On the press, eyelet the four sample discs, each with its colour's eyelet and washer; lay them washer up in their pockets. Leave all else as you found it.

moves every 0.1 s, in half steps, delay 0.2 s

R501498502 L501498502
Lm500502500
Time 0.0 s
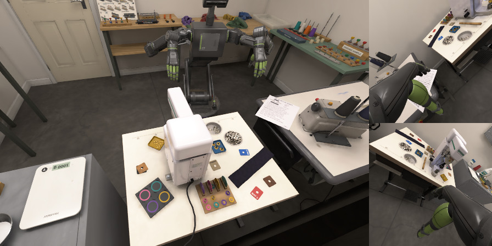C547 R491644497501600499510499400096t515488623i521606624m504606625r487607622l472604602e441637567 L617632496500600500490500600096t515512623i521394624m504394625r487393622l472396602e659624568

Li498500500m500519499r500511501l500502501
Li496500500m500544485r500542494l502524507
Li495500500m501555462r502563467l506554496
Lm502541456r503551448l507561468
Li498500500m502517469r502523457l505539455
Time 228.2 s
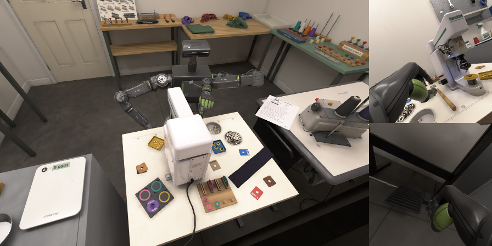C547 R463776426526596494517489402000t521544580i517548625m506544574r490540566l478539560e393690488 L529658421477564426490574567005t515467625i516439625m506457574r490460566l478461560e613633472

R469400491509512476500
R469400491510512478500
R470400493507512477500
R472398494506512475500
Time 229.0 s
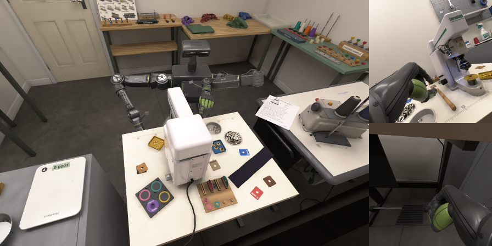C547 R450732423556583496496497400000t521544580i517548625m506544574r490540566l478539560e386672512 L529658421477564426490574567005t515467625i516439625m506457574r490460566l478461560e613633472

R481398493496508467500
R483398492496508467500
R485400491496508467500
R485400491497508469500 L499500498
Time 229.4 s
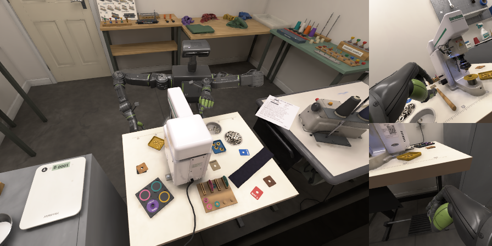C547 R445709421573568491489498401000t521544580i517548625m506544574r490540566l478539560e386672521 L529658421477564426490574567005t515467625i516439625m506457574r490460566l478461560e613633472

R485400488497508469500 L489504497494502499500
R490402480494510468500 L476510496486502497500
R500408462495508470500 L461518494478504495500
R511416446495506473500 L449522490471506495500e431506461
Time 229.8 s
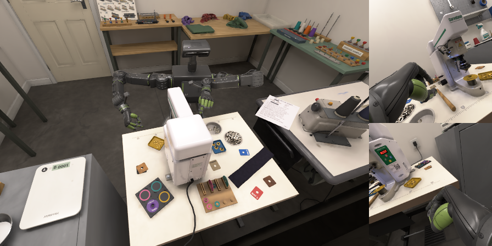C547 R442687419586549484483499402000t521544580i517548625m506544574r490540566l478539560e386672524 L528658421477563425490575566005t515467625i516439625m506457574r490460566l478461560e612633471

R525432430495506477500 L443526488468506494500
R535446419496506482500 L443524491467506492500
R543460414496504486500 L444526490468506494500e419518468
R549468413497504488500 L444524490468506494500e421522472
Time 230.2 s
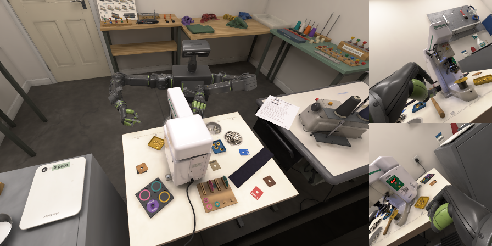C547 R444668408593530478477500403000t521544580i517548625m506544574r490540566l478539560e386672514 L517662418477548415496587550005t515467625i516439625m506457574r490460566l478461560e599635463

R552482418498504489500 L444522490470506493500e436542469
R553490427497502492500e522492422 L449520490474506495500e455558469
R544498446497502495500 L463514486483504496500e476554477
R530500469498502497500 L476508484492502498500e490544485
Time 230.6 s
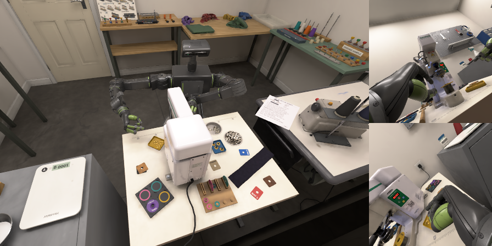C547 R455661389595520476475500403000t521544580i517548625m506544574r490540566l478539560e389672494 L504667416476528407503596528005t515467625i516439625m506457574r490460566l478461560e583641456

R516502488 L488502491e499524491
Le498510497
R501496502
hold
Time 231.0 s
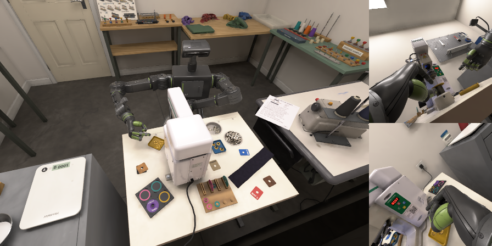C547 R462661381595517475475500403000t521544580i517548625m506544574r490540566l478539560e392671485 L498669412475521405505598520005t515467625i516439625m506457574r490460566l478461560e580650452

hold
hold
R502498503
hold
hold
R504496502
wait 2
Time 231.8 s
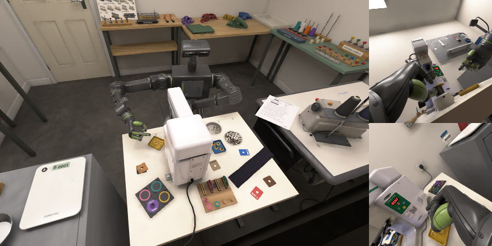C547 R462661381595517475475500403000t521544580i517548625m506544574r490540566l478539560e392671485 L498669412475521405505598520005t515467625i516439625m506457574r490460566l478461560e580650452

R501498502 L499498491
L497498483e502516496
L496498482e506524494
L497498483e504520495
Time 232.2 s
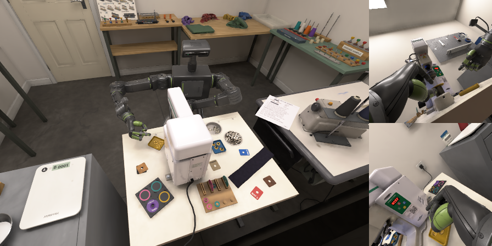C547 R462661381595517475475500403000t521544580i517548625m506544574r490540566l478539560e392671485 L498669411475521405505598520005t515467625i516439625m506457574r490460566l478461560e580651452

Le501512497
hold
hold
Lt500494500i501505500
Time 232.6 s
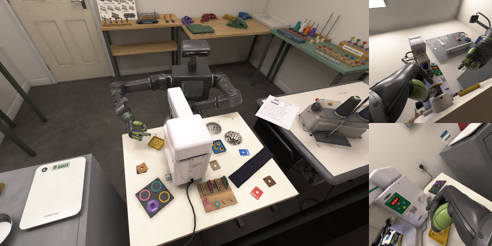C547 R462661381595517475475500403000t521544580i517548625m506544574r490540566l478539560e392671485 L497669408475521405505598520005t515467625i516439625m506457574r490460566l478461560e581654451

L503498501
Lt499494500i500505500
Lt500494499i500505500
Lt500494499i500505500
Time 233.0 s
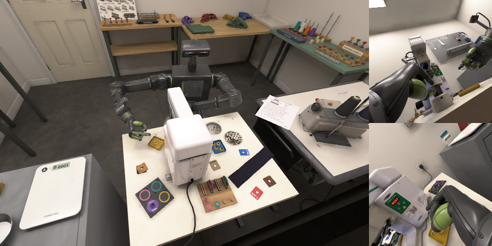C547 R462661381595517475475500403000t521544580i517548625m506544574r490540566l478539560e392671485 L497669408475521405505598520000t515464625i516443626m506457574r490460566l478461560e581655451

Lt500497499
Lt500493498i501505498m500500499r500500499l501500499
Lt500491497i501507497m500500497r500500497l501500497
Lt501491497
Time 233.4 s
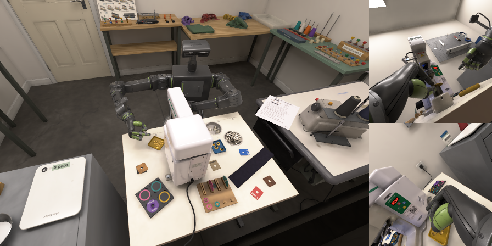C547 R462661381595517475475500403000t521544580i517548625m506544574r490540566l478539560e392671485 L497669408475521405505598520000t515461625i516446626m506457574r490460566l478461560e581654451

R504494502 L502496499t501490497i501507497m500500497r500500497l501500497
R503478505500500504500 L501486502m500500497r500500497l500500497
R501458509501500509500 L504476507m500500497r500500497
R501432513502500515500 L514476519
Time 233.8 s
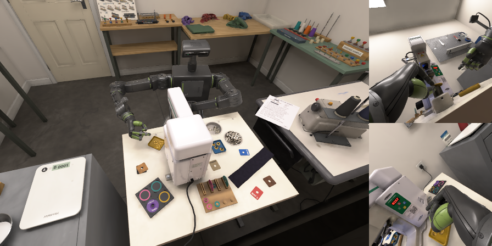C547 R462660381595518475475500403000t521544580i517548625m506544574r490540566l478539560e392671485 L497669408475521405505598520000t515459624i516446625m506457571r490460563l479461556e581654451

R503412520505500520500 L525482536504500502500t501493498i501508498m500500497r500500497l500499498
R502398522507500522500 L533486553515500505500e521484508
R501396521505500523500 L538486561525498506500e529484508
R501396521505500523500 L540486564530498507500m500499498r499499499l500499499e529490508
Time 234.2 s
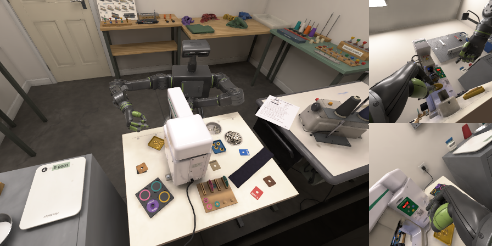C547 R461645385592530476474500403000t521544580i517548625m506544574r490540566l478539560e393666483 L501665413475523406504597523000t515458624i516446626m506456567r490460559l479460554e585652452

R502398522506500525500 L539486563531498509500e525494506
R502394522506500525500 L532488551526498507500e517496504
R502396522505500523500 L521492534517500504500m500500499r500498499
R503398520505500523500e553418479 L511496517508500502500
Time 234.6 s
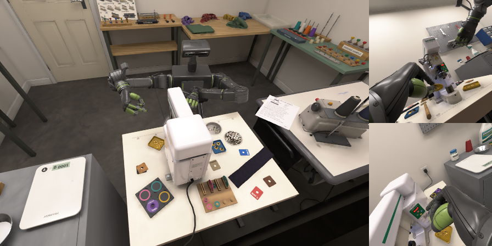C547 R461624389585547477474499403000t521544580i517548625m506544574r490540566l478539560e399655477 L509663427473542413498590544000t515459624i516446626m506455565r490459558l478459552e591650454

R503398520505500523500e562408482
R503404520505500523500
R502412518505500520500
R502434515504500514500
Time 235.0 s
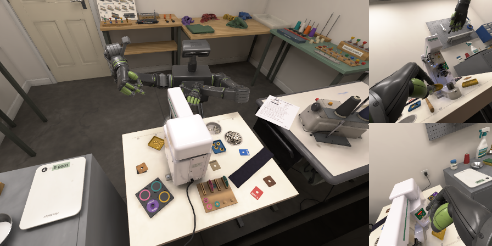C547 R460603393576561479475498403000t521544580i517548625m506544574r490540566l478539560e410637472 L511662430473546415497587549000t515459624i516446626m506456564r490457557l478459552e592650454

R504458510501500509500 L501498502
R499480503
R501492502
hold
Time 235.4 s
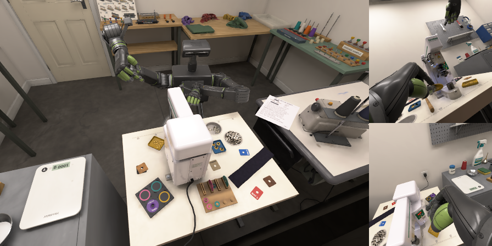C547 R460591396570569481475498403000t521544580i517548625m506544574r490540566l478539560e424623471 L510663430473546415497587549000t515459624i516446626m506456564r490457557l478459552e592650454

hold
hold
R503498501501500502500
B500499501
B501494503
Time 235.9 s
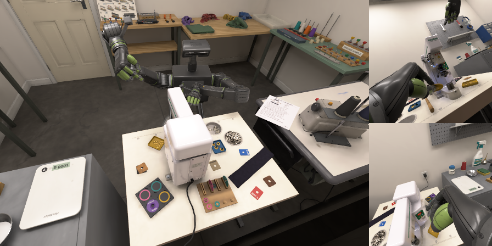C547 R460590396570569480475498403000t521544580i517548625m506544574r490540566l478539560e425622471 L510663430473546415497587549000t515459624i516446626m506456564r490457557l478459552e592650454

B502488506
B502481509
B503474512
B504468515
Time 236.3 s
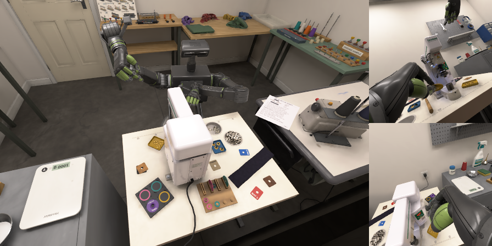C547 R459590395569570481476498403000t521544580i517548625m506544574r490540566l478539560e424622469 L509662430474546415496587548000t515459624i516446626m506456564r490457557l478459552e590650454

B505463518
B506458521
B506453523
B507449525
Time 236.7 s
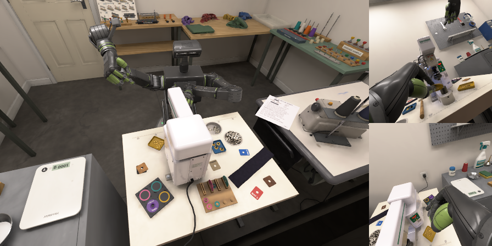C547 R451590388570570485481498402000t521544580i517548625m506544574r490540566l478539560e413622462 L499662426478546414494587548000t515459624i516446626m506456564r490457557l478459552e581650454

B508445527
B509440530
B509437531
B509434532
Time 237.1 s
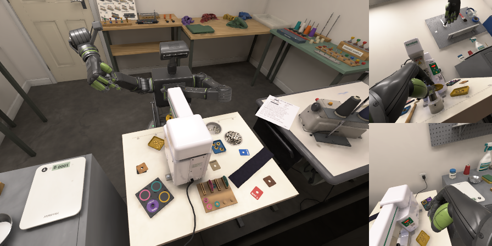C547 R441590378571570490489498401000t521544580i517548625m506544574r490540566l478539560e397622449 L485662419485546412490587548000t515459624i516446626m506456564r490457557l478459552e565650453

B509433533
B510432534
B511430534
B511430534
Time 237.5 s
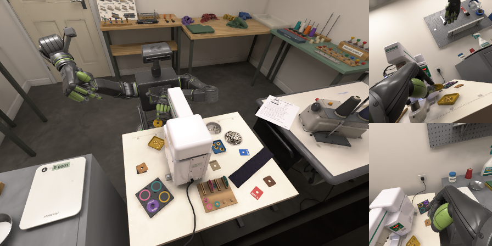C547 R428590363572569498499498400000t521544580i517548625m506544574r490540566l478539560e378622430 L468662409494546411485587546000t515459624i516446626m506456564r490457557l478459552e545650451

B510431534
B510432533
B509433533
B509435532
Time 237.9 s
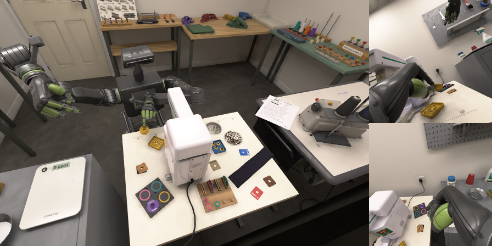C547 R416591346572569505509498400000t521544580i517548625m506544574r490540566l478539560e360622408 L452663395503546411481587545000t515459624i516446626m506456564r490457557l478459552e523650446

B509438531
B509441529
B508445527
B507450524
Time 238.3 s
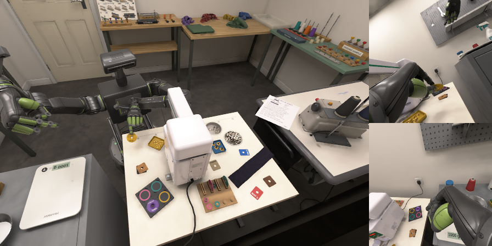C547 R407590330571569512519498402000t521544580i517548625m506544574r490540566l478539560e345622385 L438662382512546412476587542000t515459624i516446626m506456564r490457557l478459552e504650439

B506454523
B505459520
B504465517
B504471514
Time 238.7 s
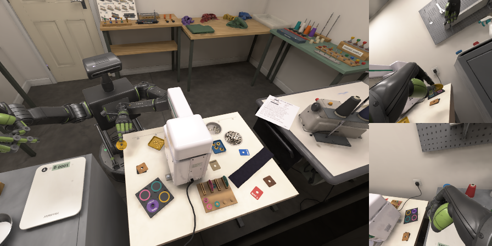C547 R401591317570569517526498403000t521544580i517548625m506544574r490540566l478539560e335622367 L428663371518546413473587541000t515459624i516446626m506456564r490457557l478459552e489650433

B503476512
B502482509
B501489506
hold
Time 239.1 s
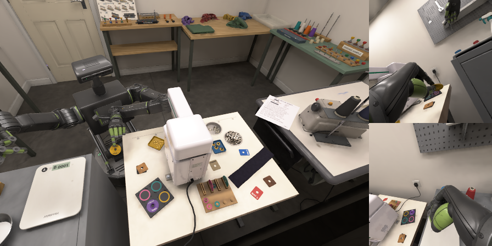C547 R399591309569569520530498405000t521544580i517548625m506544574r490540566l478539560e330622355 L423663365522546414472587540000t515459624i516446626m506456564r490457557l478459552e481650428

hold
hold
R498498501
hold
